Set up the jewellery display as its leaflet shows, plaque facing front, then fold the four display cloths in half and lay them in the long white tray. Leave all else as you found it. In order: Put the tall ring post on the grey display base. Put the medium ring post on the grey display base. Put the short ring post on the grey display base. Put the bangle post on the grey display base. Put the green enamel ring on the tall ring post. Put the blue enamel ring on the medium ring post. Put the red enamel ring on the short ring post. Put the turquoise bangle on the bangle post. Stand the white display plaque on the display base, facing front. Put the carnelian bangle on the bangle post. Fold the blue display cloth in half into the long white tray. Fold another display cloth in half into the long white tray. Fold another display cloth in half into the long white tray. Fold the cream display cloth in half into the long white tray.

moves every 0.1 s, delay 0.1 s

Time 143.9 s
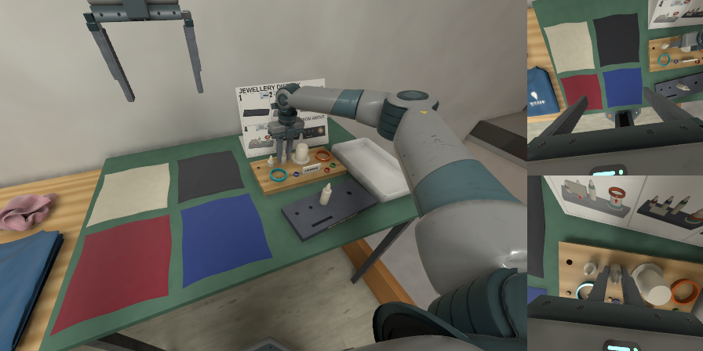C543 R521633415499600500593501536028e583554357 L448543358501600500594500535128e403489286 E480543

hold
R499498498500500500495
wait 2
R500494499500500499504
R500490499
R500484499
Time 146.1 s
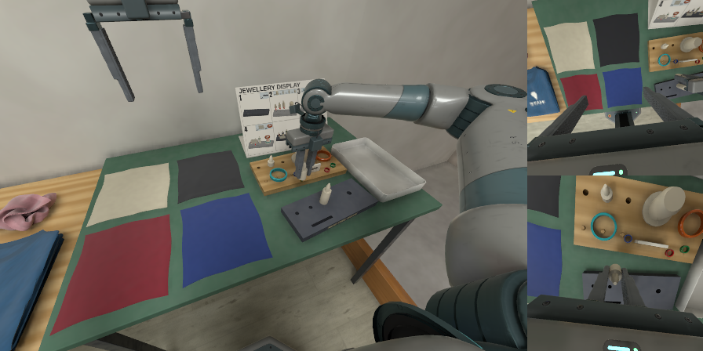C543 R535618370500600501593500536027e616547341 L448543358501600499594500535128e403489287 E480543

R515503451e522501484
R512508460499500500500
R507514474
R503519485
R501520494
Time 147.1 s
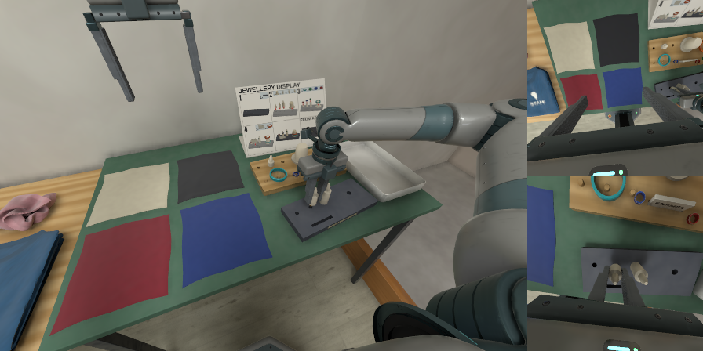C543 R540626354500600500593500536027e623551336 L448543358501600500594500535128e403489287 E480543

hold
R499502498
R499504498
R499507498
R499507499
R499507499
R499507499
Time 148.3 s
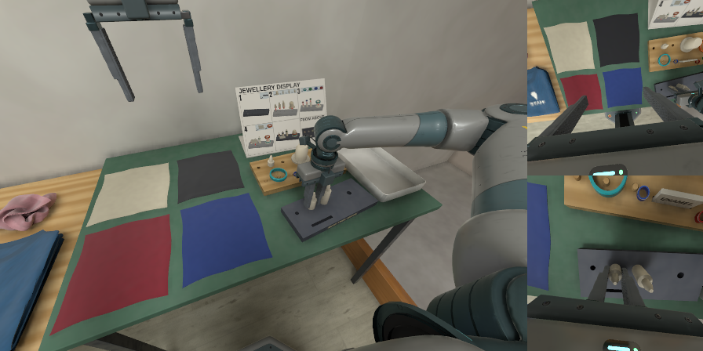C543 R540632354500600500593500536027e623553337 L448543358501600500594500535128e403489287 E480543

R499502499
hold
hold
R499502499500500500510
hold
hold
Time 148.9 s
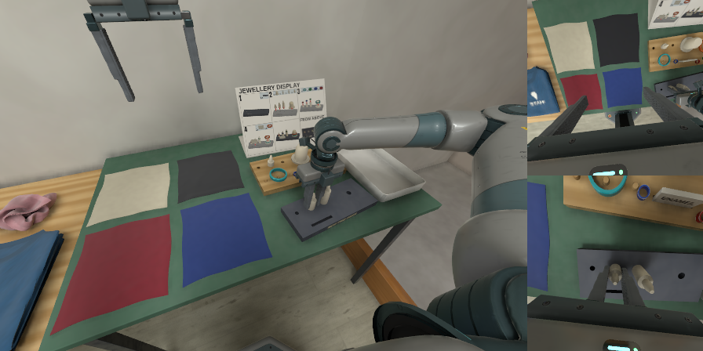C543 R540633355500600500593500536029e622554337 L448543358501600500594500535128e403489287 E480543

hold
hold
R500498498
hold
hold
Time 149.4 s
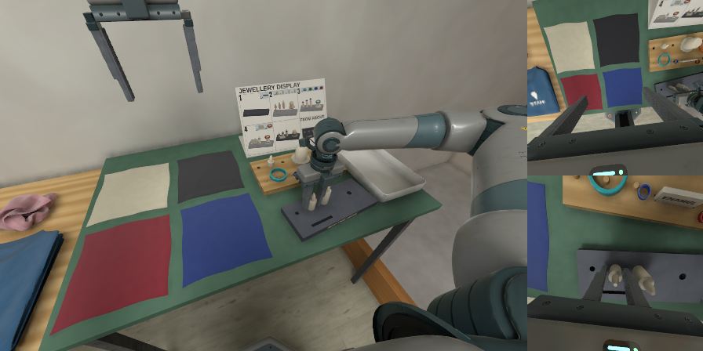C543 R540634354500600500593500536037e622554337 L448543358501600500594500535128e403489287 E480543

hold
R499493499
R499486498
R499475499
R500466498e500484499
R500460499
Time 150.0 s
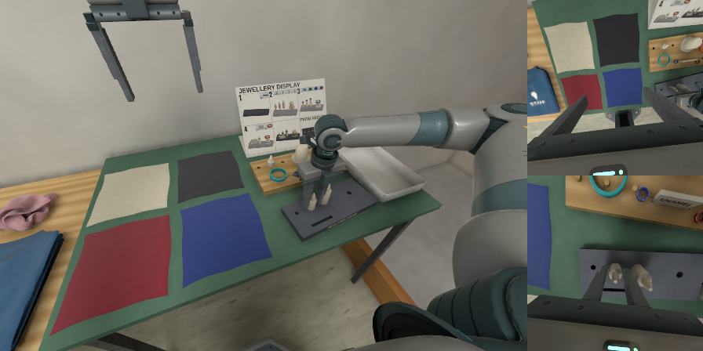C543 R540630354500600500593500536037e623553336 L448543358501600499594500535128e403489287 E480543

R499458500
R494460508
R488465518
R480478532
R473491543500500500503
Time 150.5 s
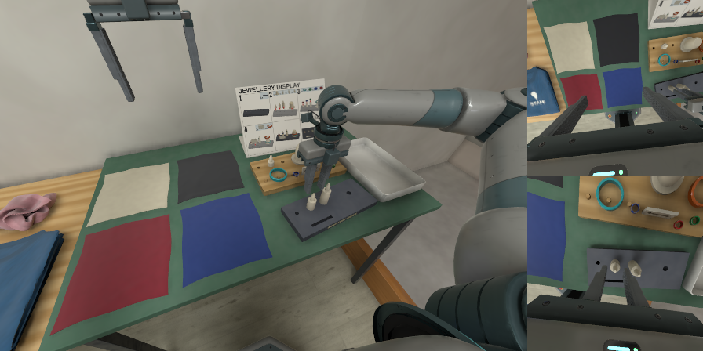C543 R539613357500600500593500536037e621545337 L448543358501600500594500535128e402489287 E480543

R470500550e460495526
R468503553
R468503553
R468502553
R469503553
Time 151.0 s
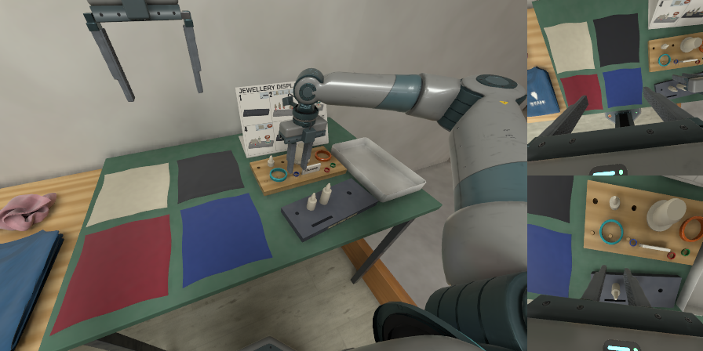C543 R527612378500600499593501536040e606543347 L448543358500600500594500535128e403489287 E480543

R469503553501500500503
R469503553e449502519
R469504551
R474509544
R480516533
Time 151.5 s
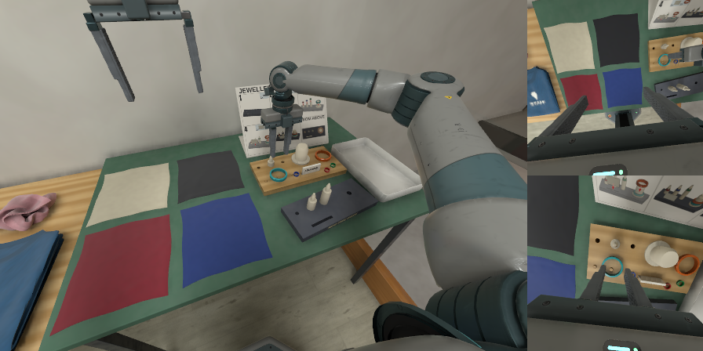C543 R514614400500600498593501536043e585544355 L448543358500600500594500535128e403489286 E480543

R488524520
R494529510502500500500
R498530503
R499528500
R499525499e497512500
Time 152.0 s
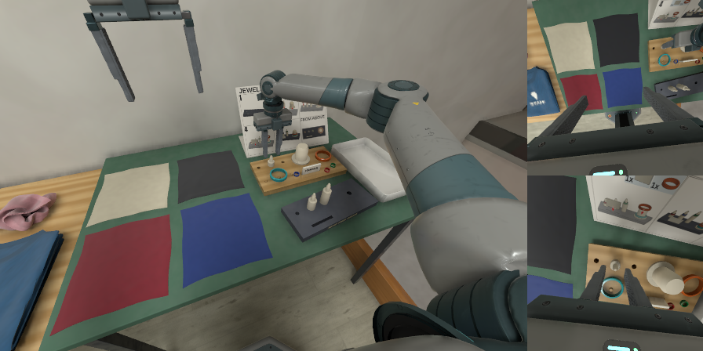C543 R508625410500600499593500536043e576551358 L449543358501600500594500535128e403489286 E480543

R499523498
R499519498
R500516498
R500509499
hold
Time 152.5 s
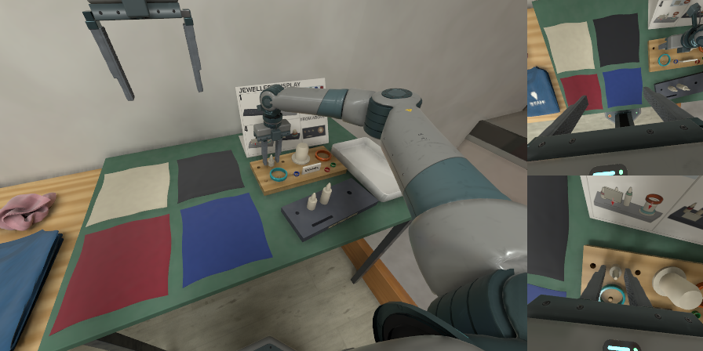C543 R508633410500600499593500536043e575554358 L449542358501600500594500535128e403489286 E480543

hold
hold
R500499499500500500495
hold
R500499499500500500495
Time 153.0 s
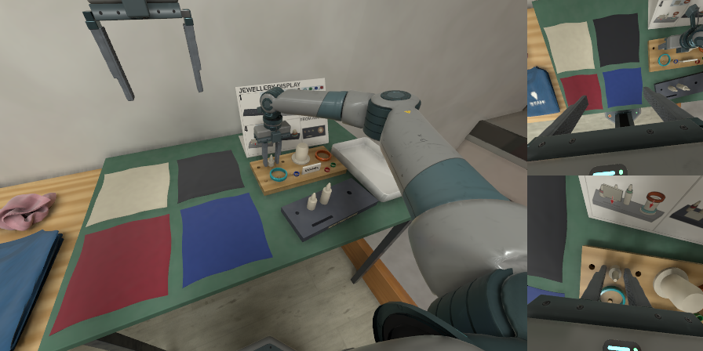C543 R508635410500600500593500536038e575555358 L449542358501600500594500535128e403489286 E480543

R499498498500500500495
R499498498501500500495
R499498498501500500495
R500499499500500500495
R500499499500500500495
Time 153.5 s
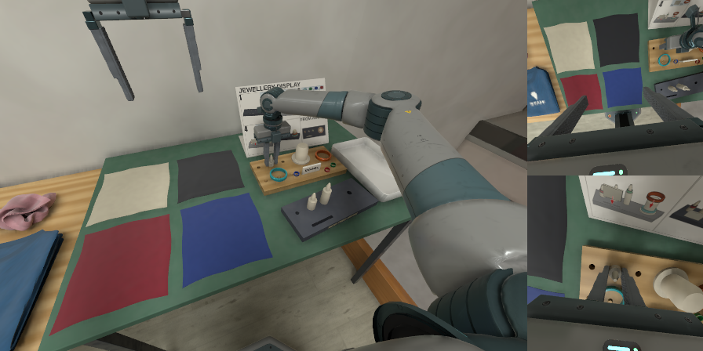C543 R508634410500600500593500536027e576555358 L449542358501600500594500535128e403489286 E480543

hold
R499499498500500500495
hold
R499499498500500500504
R500499499
hold
R500499499
hold
R500498499
R500494499
R500490499
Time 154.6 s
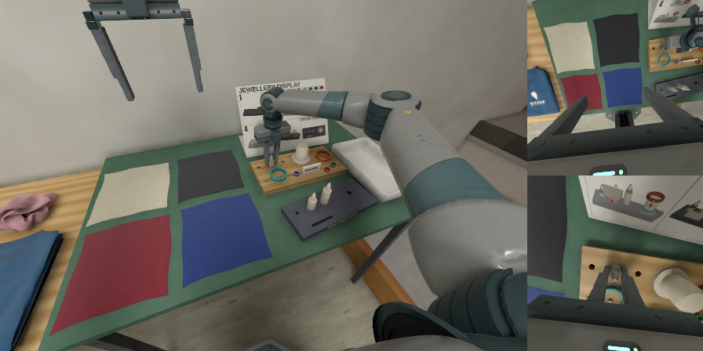C543 R508634410500600500593500536027e575555358 L448542358501600500594500535128e403489286 E480543

R499484498
R499481498
R499476498
R500473497
R504471486e508485498
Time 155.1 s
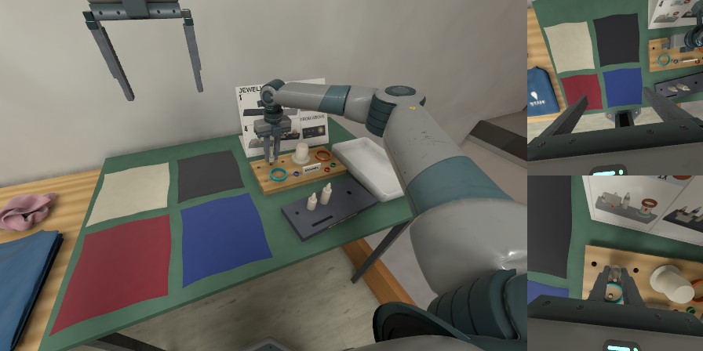C543 R508627410499600500593501536027e576552358 L449542358501600500594500535128e403489286 E480543

R508473473e519484495
R513481458e530487492
R517491448
R518497443
R518499441
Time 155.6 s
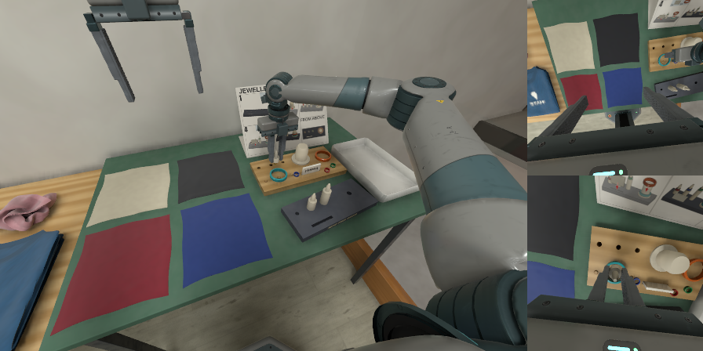C543 R513620394499600501593500536027e590547354 L448543358501600500594500535128e403489287 E480543

R518499440
R518499440e530499487
R518499440e527497487
R518499441
R518499441
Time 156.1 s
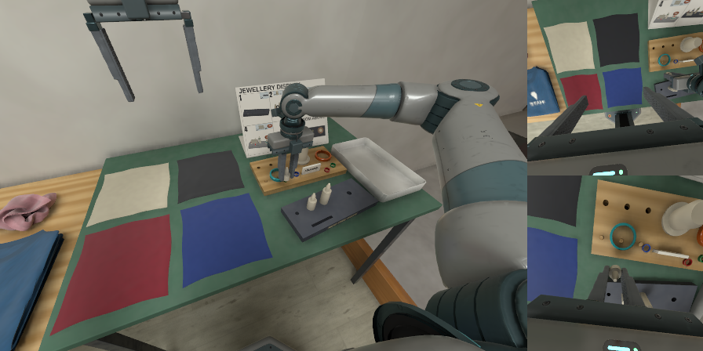C543 R521620371499600501593500536027e602546349 L448543358501600499594500535128e403489287 E480543

R518500443
R516503449
R513507459
R508514472
R503520485
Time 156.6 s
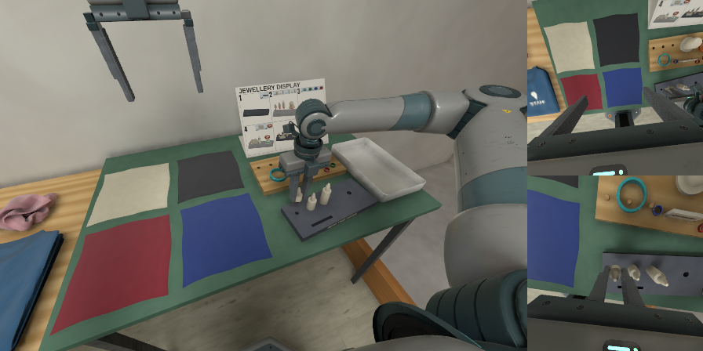C543 R528621350499600501593500536027e612547344 L448543358501600500594500535128e403489287 E480543

R501521494
R499518497
hold
R500504498
hold
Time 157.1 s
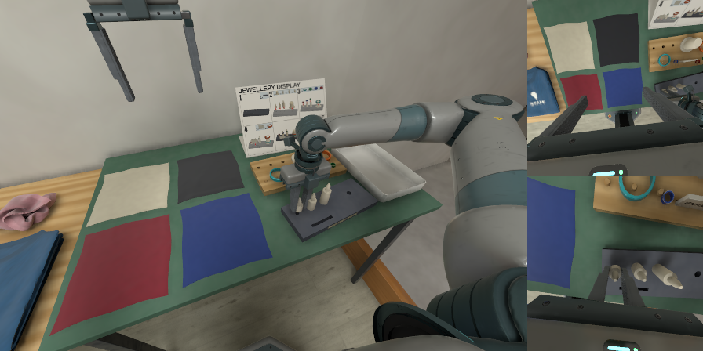C543 R528629348500600500593501536027e612551344 L448543358501600499594500535128e403489287 E480543

hold
hold
R499502500
R499505500e495501502
R499508499e496502502
R499508499e496502502
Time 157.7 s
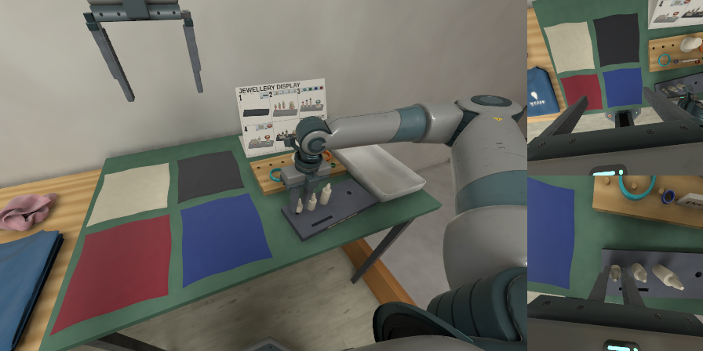C543 R528630348500600500593500536027e612552344 L448543358501600500594500535128e403489287 E480543

R499508499
R499508499
R500509499
R500507499
R500505499
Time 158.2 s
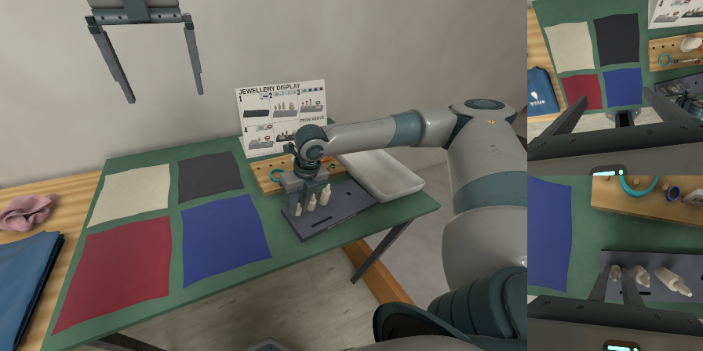C543 R528635348500600500593500536027e612554344 L448544358500600500594500535128e402490287 E480543

R499501499
hold
hold
R499501499500500500510
hold
hold
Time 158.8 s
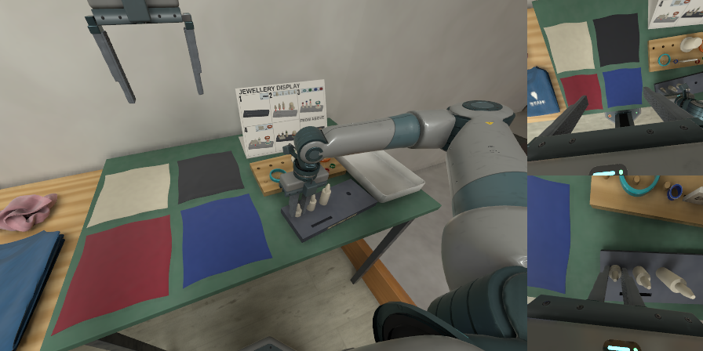C543 R528636348500600500593500536037e612555344 L448544358501600500594500535128e402490287 E480543

hold
hold
hold
R500493499
R500486499
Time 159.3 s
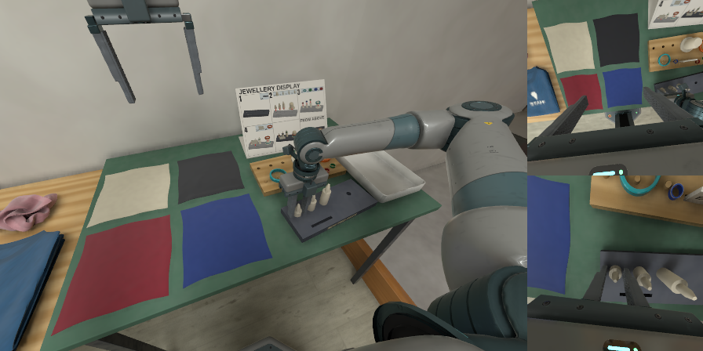C543 R528636348500600500593500536037e612555344 L448544358501600500594500535128e402490287 E480543

R499474499
R499465498
R499458498
R500456499500500500503
R501456508
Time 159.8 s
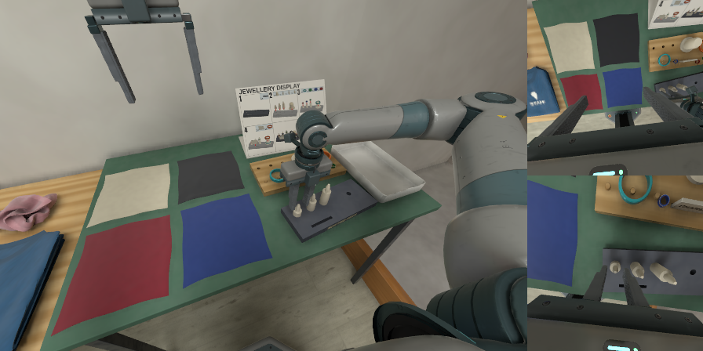C543 R528624348500600500593500536037e613550344 L448544358501600500594500535128e402490287 E480543

R504459519500500499506e499479498
R506471536
R508484549500500499505
R510494558
R511498561501500500504
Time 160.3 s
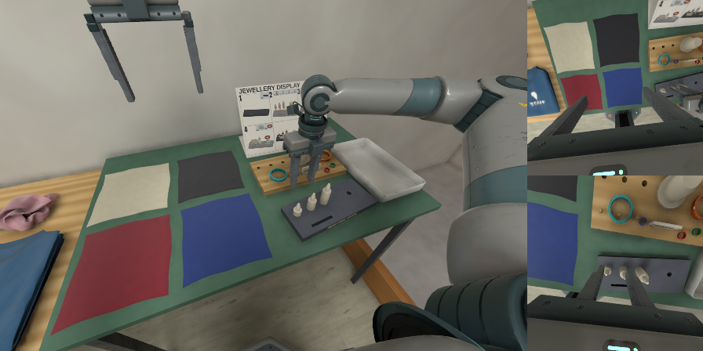C543 R531610364500600499593500536049e613543343 L448543358501600500594500535128e403489287 E480543

R511499562
R511499561501500500505e487500508
R511498561
R510498562501500500504
R510498562
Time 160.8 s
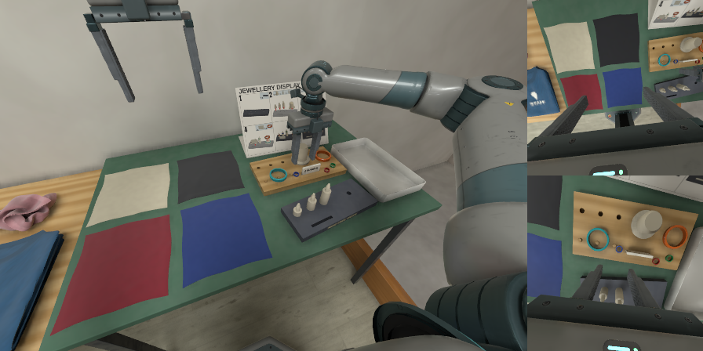C543 R536610391500600499593501536062e608543346 L448543358501600500594500535128e403489287 E480543

R510498562502501499505
R511499560
R510502555502500499500e468502515
R508511543e473504512
R505520528
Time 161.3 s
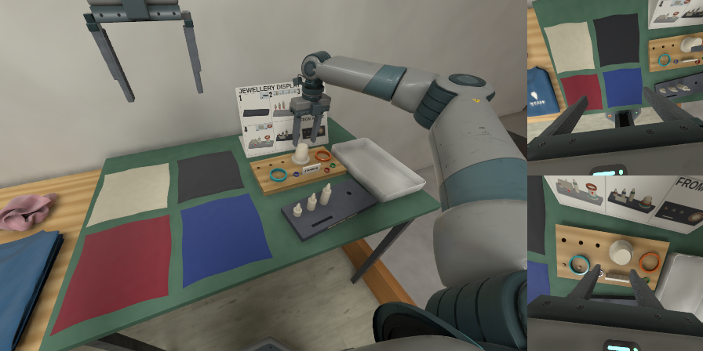C543 R540610415500600499593501536067e597544351 L448543358501600500594500535128e403489286 E480543

R502527514
R500531505
R500531501
R500528499
R500525499
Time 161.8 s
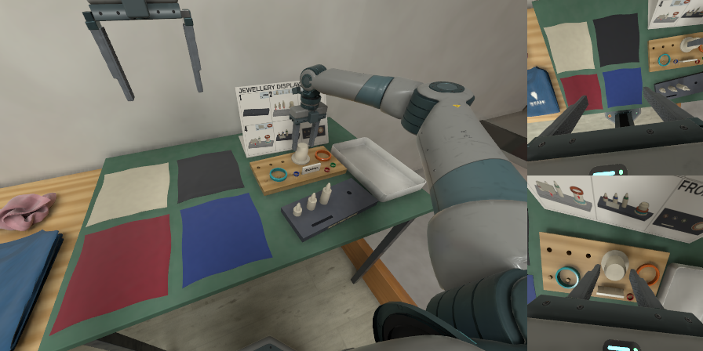C543 R541622419500600500593500536067e594548353 L448542358501600500594500535128e403489286 E480543

R499522499
R499519498
R499515498
R500509498
hold
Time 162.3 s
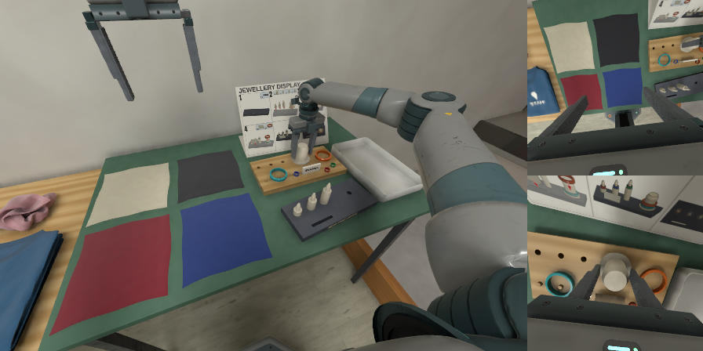C543 R541631419500600500593500536067e594553353 L448542358501600500594500535128e403489286 E480543

hold
hold
R499499499500500500495
hold
R499499499500500500495
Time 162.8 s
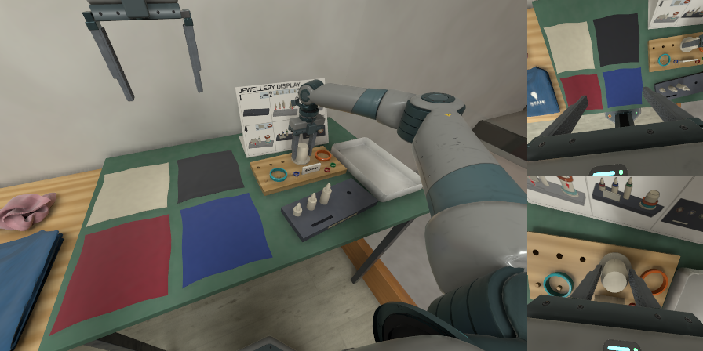C543 R541632419500600500593500536062e594554353 L448542358501600500594500535128e403489286 E480543

hold
R500498498500500500495
hold
R500498498500500500495
hold
R499499499500500500495
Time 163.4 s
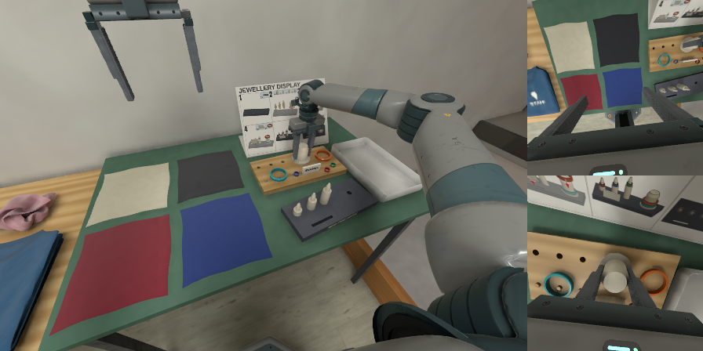C543 R541632419500600500593500535052e594554353 L448542358501600500594500535128e403489286 E480543

hold
R499499499500500500504
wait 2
R500494498
R500489498
R500483499
R499480499
R499476498e496487501
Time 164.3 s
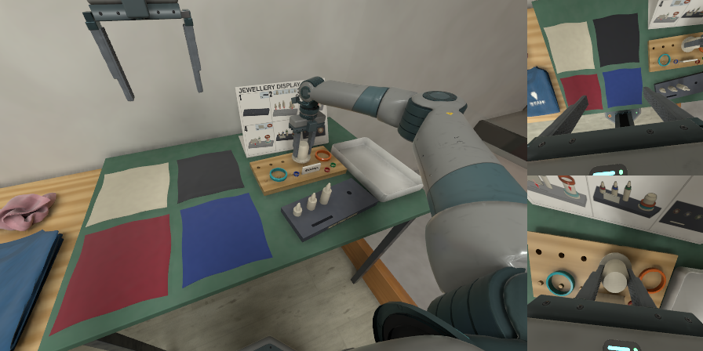C543 R541628419500600500593500536052e594553353 L448542358501600499594500535128e403489286 E480543

R499473498
R501463496
R504457493
R513462480
R524474466
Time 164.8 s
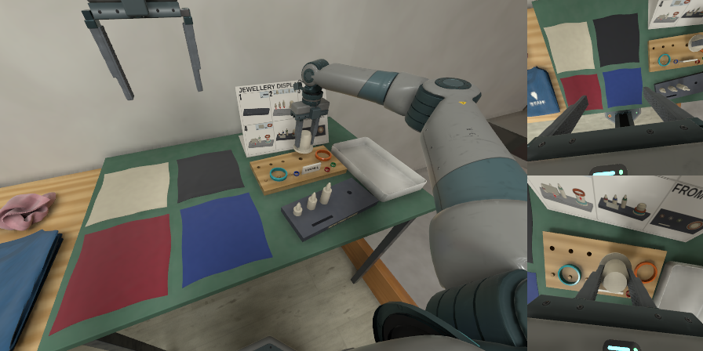C543 R542614418500600500593500536052e595546352 L448542358501600499594500535128e403489286 E480543

R533488455
R536495452e550499472
R537499450
R536500450
R536501450
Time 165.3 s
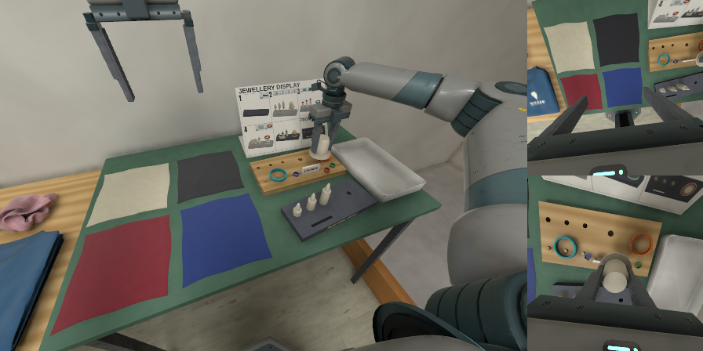C543 R555611400500600501593500536052e615545342 L448543358500600499594500535128e402489286 E480543

R536500450
R537500450
R536500450
R533503455
R527507461
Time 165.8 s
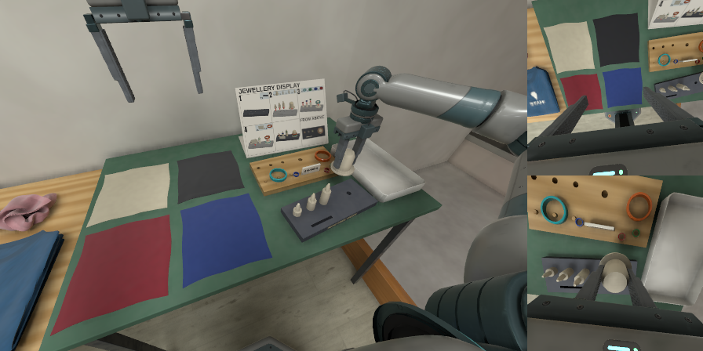C543 R571612380500600501593500536052e634548325 L448543358501600499594500535128e402489287 E480543

R519514473
R511520483
R505524492
R501525496
R500522497
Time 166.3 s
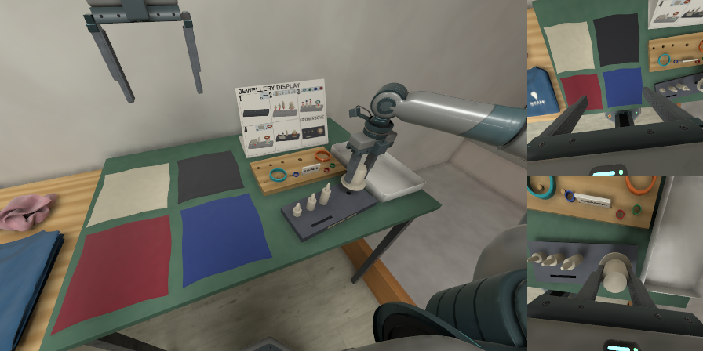C543 R578620371500600500593500536052e642552315 L448543358501600499594500535128e402490287 E480543

R500517498
R500509498
R499503499
hold
hold
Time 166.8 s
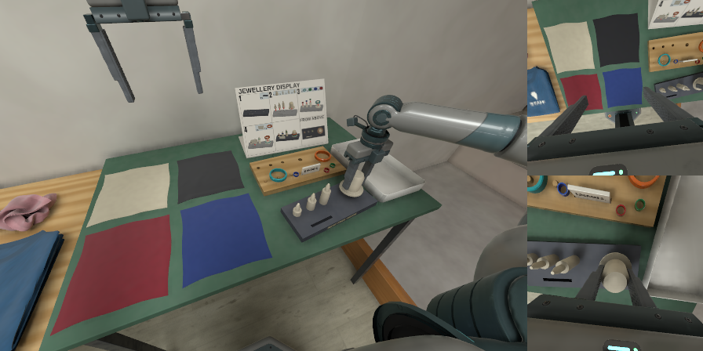C543 R578626371500600500593500536052e643553315 L448543358501600500594500535128e402489287 E480543

hold
R500501499e498497501
R500503499
R500506499
R500506499
R500507499
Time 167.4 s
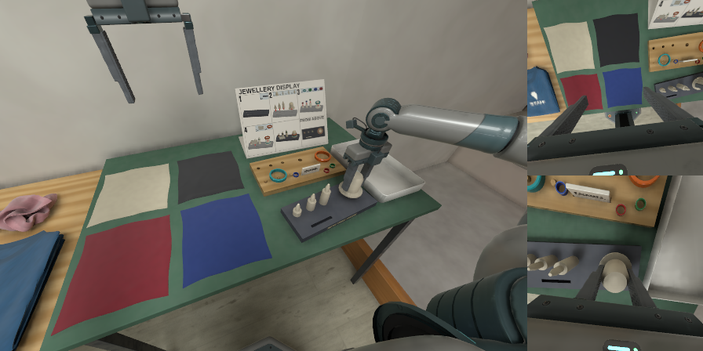C543 R578628371500600500593500536052e642553315 L448544358501600500594500535128e402490287 E480543

R500507499
R499507498
R499507498
R499506498
R499505499
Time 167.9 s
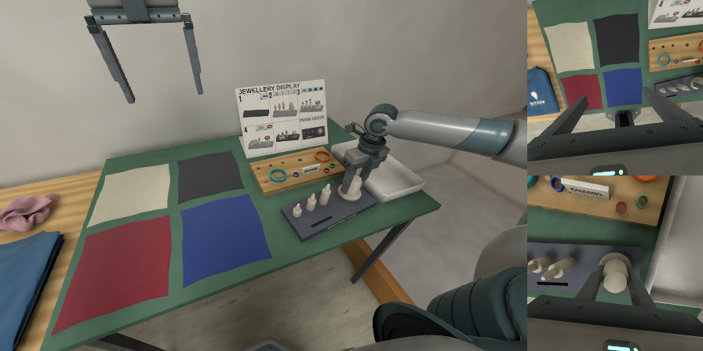C543 R578632371500600500593500536052e642554315 L448544358501600500594500535128e402490287 E480543

R499503499
hold
hold
hold
R500501499500501500515
hold
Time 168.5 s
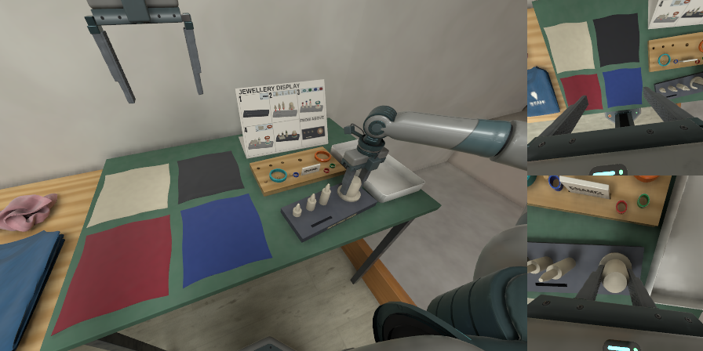C543 R578633371500600500593500536054e642555316 L448544358501600500594500535128e402490287 E480543

hold
hold
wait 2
R499493498
R499486499
R499474499
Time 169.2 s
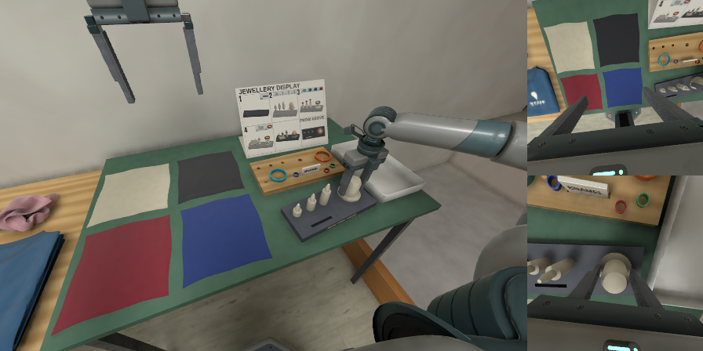C543 R578632371500600500594500535067e642554315 L448543358501600500594500535128e402490287 E480543

R500465499
R499458499
R500457499500499500497
R498462503500495500500
R498471507500490500500
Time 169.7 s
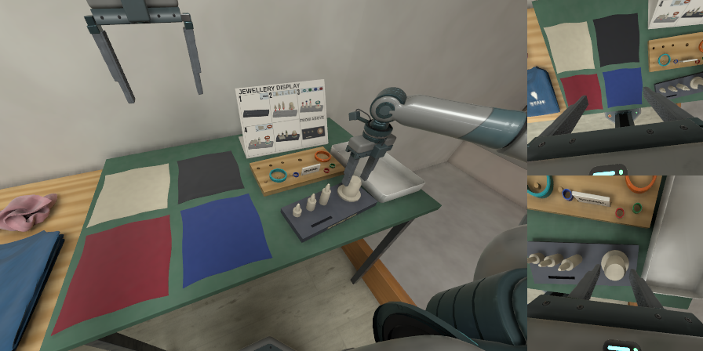C543 R578617371500600500594500535064e643551315 L448543358501600500594500535128e402490287 E480543

R497484512500484500500
R497493515500480499495e491494512 Le503502503
R497499517500478500500
R497501517500478500500
R497502517500478500500
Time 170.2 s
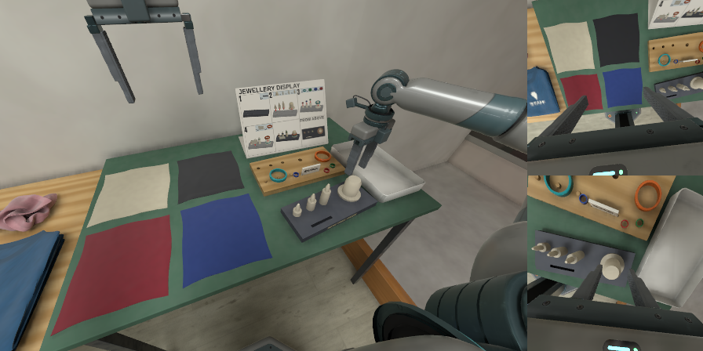C543 R577612376500600500583500555059e640549318 L448543358501600499594500535128e402490287 E480543

R497502516501478499495
R497502517501478500500
R497502517501478500497
R497502517500479500500
R496501517501478500500
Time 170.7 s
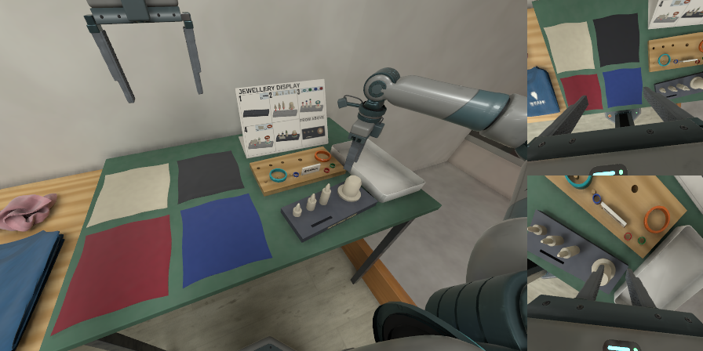C543 R576614385500600500558501581051e635549324 L448543358501600500594500535128e402489287 E480543

R496501517501478500500
R497501518501478500495e488496512
R497502518501478500500
R497501517501478500497
R497501517500478499500
